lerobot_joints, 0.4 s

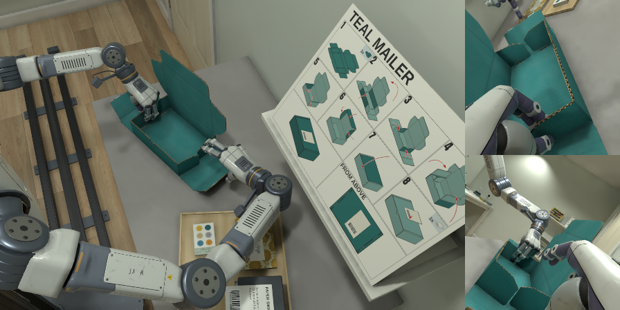R joints 48 39 -56 60 142 -76 -100, 563 -163 107, -2 67 -75, -4 74 67, 96, tips 15 -12 123, 24 106 124, 6 106 125, -10 40 66, -21 39 59. L joints 40 39 -47 83 85 -68 -52, 540 173 29, -6 -3 -100, -23 97 -2, 0, tips 15 -41 123, 24 -53 125, 6 -55 125, -10 -43 56, -22 -42 51. Torso joints 747. Base. Camera 170 -659 1096, 37 41 -83, 74 -67 0
{"right_j1.pos": 48.5, "right_j2.pos": 39.4, "right_j3.pos": -56.3, "right_j4.pos": 60.0, "right_j5.pos": 142.0, "right_j6.pos": -76.5, "right_j7.pos": -99.6, "right_grip.pos": 100, "right_thumb_x.pos": 14.9, "right_thumb_y.pos": -12.4, "right_thumb_z.pos": 122.9, "right_index_x.pos": 23.5, "right_index_y.pos": 105.9, "right_index_z.pos": 124.0, "right_middle_x.pos": 6.3, "right_middle_y.pos": 106.4, "right_middle_z.pos": 125.3, "right_ring_x.pos": -9.7, "right_ring_y.pos": 40.2, "right_ring_z.pos": 66.0, "right_little_x.pos": -21.3, "right_little_y.pos": 39.2, "right_little_z.pos": 59.1, "left_j1.pos": 40.2, "left_j2.pos": 38.9, "left_j3.pos": -47.3, "left_j4.pos": 82.9, "left_j5.pos": 84.9, "left_j6.pos": -68.4, "left_j7.pos": -52.5, "left_grip.pos": 0, "left_thumb_x.pos": 15.0, "left_thumb_y.pos": -41.2, "left_thumb_z.pos": 123.5, "left_index_x.pos": 24.0, "left_index_y.pos": -52.9, "left_index_z.pos": 124.8, "left_middle_x.pos": 5.6, "left_middle_y.pos": -54.5, "left_middle_z.pos": 125.2, "left_ring_x.pos": -10.0, "left_ring_y.pos": -43.3, "left_ring_z.pos": 55.5, "left_little_x.pos": -21.9, "left_little_y.pos": -41.6, "left_little_z.pos": 51.0, "t1.pos": 747.4, "forward.pos": 0.0, "left.pos": 0.0, "turn_left.pos": 0.0}

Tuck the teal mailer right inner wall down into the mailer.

{"right_j1.pos": 47.5, "right_j2.pos": 37.1, "right_j3.pos": -55.1, "right_j4.pos": 54.4, "right_j5.pos": 143.6, "right_j6.pos": -80.0, "right_j7.pos": -102.9, "right_grip.pos": 100, "right_thumb_x.pos": 15.0, "right_thumb_y.pos": -12.6, "right_thumb_z.pos": 122.8, "right_index_x.pos": 23.1, "right_index_y.pos": 106.0, "right_index_z.pos": 124.4, "right_middle_x.pos": 6.1, "right_middle_y.pos": 106.6, "right_middle_z.pos": 124.6, "right_ring_x.pos": -9.7, "right_ring_y.pos": 40.2, "right_ring_z.pos": 65.8, "right_little_x.pos": -21.1, "right_little_y.pos": 39.3, "right_little_z.pos": 59.1, "left_j1.pos": 40.1, "left_j2.pos": 38.3, "left_j3.pos": -47.7, "left_j4.pos": 80.9, "left_j5.pos": 85.1, "left_j6.pos": -68.8, "left_j7.pos": -53.2, "left_grip.pos": 0, "left_thumb_x.pos": 17.2, "left_thumb_y.pos": -61.0, "left_thumb_z.pos": 114.5, "left_index_x.pos": 21.5, "left_index_y.pos": -43.0, "left_index_z.pos": 120.8, "left_middle_x.pos": 5.6, "left_middle_y.pos": -44.6, "left_middle_z.pos": 119.9, "left_ring_x.pos": -10.1, "left_ring_y.pos": -43.5, "left_ring_z.pos": 55.3, "left_little_x.pos": -21.4, "left_little_y.pos": -41.8, "left_little_z.pos": 51.3, "t1.pos": 746.7, "forward.pos": 0.0, "left.pos": 0.0, "turn_left.pos": 0.0}
